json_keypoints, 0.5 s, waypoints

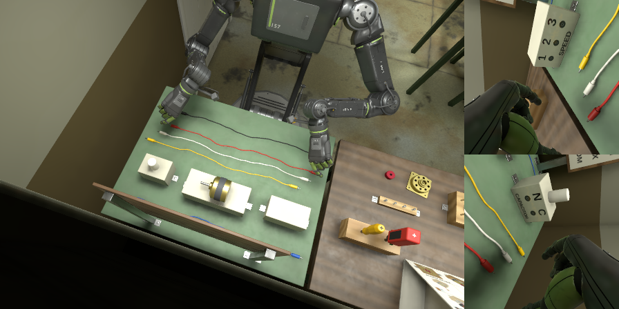R 481 -352 115, -2 -62 -79, 100 -2 0, 54, tips 15 -1 125, 15 93 126, 6 44 74, -10 40 66, -21 39 60. L 487 279 116, 2 62 -78, -100 4 1, 54, tips 15 1 125, 15 -93 126, 6 -44 74, -10 -40 66, -21 -39 60. Base. Camera 925 46 1057, -36 -10 -93, -32 95 2
{"right": {"points": [482.7, -278.3, 209.9, 443.9, -351.6, 115.6, 517.8, -353.0, 115.3], "thumb": [15.3, -0.6, 125.0], "index": [15.4, 93.0, 125.7], "middle": [6.3, 43.8, 74.5], "ring": [-9.7, 40.1, 66.1], "little": [-21.0, 39.2, 60.1]}, "left": {"points": [485.2, 204.1, 210.0, 450.2, 280.5, 116.6, 524.1, 277.5, 115.8], "thumb": [15.3, 0.6, 125.1], "index": [15.4, -93.0, 125.7], "middle": [5.9, -43.7, 74.4], "ring": [-10.3, -40.2, 66.0], "little": [-21.5, -38.8, 59.7]}, "base": [0.0, 0.0, 0.000]}

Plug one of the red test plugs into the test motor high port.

{"right": {"points": [483.9, -280.9, 203.1, 461.5, -348.9, 104.4, 504.0, -349.3, 104.3], "thumb": [16.6, 21.8, 105.9], "index": [16.8, 70.0, 107.5], "middle": [6.4, 43.2, 75.6], "ring": [-9.7, 40.7, 66.2], "little": [-21.0, 38.8, 60.5]}, "left": {"points": [484.5, 209.0, 204.9, 465.9, 279.1, 106.9, 508.3, 277.3, 106.8], "thumb": [16.5, -21.9, 105.9], "index": [16.8, -70.0, 107.6], "middle": [6.1, -43.5, 74.7], "ring": [-10.4, -40.3, 66.6], "little": [-20.6, -38.7, 59.6]}}
